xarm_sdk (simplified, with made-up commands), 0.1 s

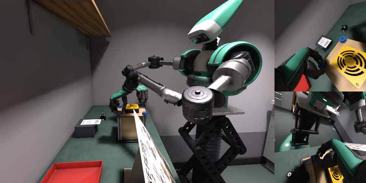R 379 -102 193, -1 -2 -100, -75 66 0, 8, tips 15 35 124, 24 58 125, 7 58 125, -10 41 63, -22 40 57. L 518 39 182, -1 -1 -100, -93 36 0, 20, tips 14 -29 124, 23 -63 125, 6 -65 125, -10 -43 55, -22 -42 50. Base. Camera 473 798 450, -7 -98 -21, -100 7 0
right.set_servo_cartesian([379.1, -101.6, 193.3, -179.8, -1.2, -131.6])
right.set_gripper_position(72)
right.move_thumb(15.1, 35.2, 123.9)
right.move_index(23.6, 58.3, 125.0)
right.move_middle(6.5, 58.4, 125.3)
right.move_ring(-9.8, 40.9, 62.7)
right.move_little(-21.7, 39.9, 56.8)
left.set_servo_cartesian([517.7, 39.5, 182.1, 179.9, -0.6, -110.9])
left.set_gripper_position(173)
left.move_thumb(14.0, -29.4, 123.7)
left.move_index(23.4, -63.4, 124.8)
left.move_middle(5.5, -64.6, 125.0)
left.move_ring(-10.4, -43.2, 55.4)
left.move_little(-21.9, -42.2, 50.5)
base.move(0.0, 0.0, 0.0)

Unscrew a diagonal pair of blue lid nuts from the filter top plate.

right.set_servo_cartesian([378.4, -100.2, 194.2, -180.0, -0.8, -137.8])
right.set_gripper_position(76)
right.move_thumb(15.1, 34.9, 124.0)
right.move_index(23.6, 58.5, 125.0)
right.move_middle(6.7, 58.5, 125.0)
right.move_ring(-9.8, 40.9, 64.6)
right.move_little(-21.6, 39.9, 58.4)
left.set_servo_cartesian([517.4, 39.6, 182.0, 179.9, -0.6, -110.9])
left.set_gripper_position(45)
left.move_thumb(14.8, -42.4, 119.7)
left.move_index(22.6, -57.7, 123.6)
left.move_middle(5.4, -57.6, 122.5)
left.move_ring(-10.6, -43.5, 55.2)
left.move_little(-21.4, -41.7, 50.7)
base.move(0.0, -0.1, 0.0)
